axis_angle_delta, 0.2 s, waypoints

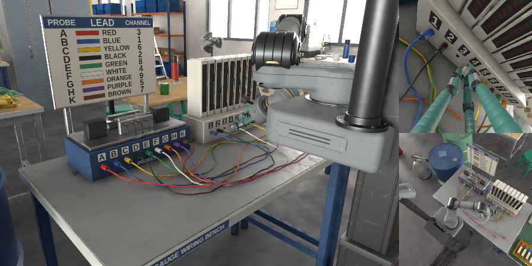R 580 -247 59, 81 -5 -59, 59 -4 81, 18. Base. Camera -257 768 480, 69 -65 -33, -69 -73 0

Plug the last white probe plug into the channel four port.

position: 0.9 0.0 0.0; rotation: -0.59 -0.80 0.07 0.1; gripper: 0.0
base: 0.0 0.0 0.0
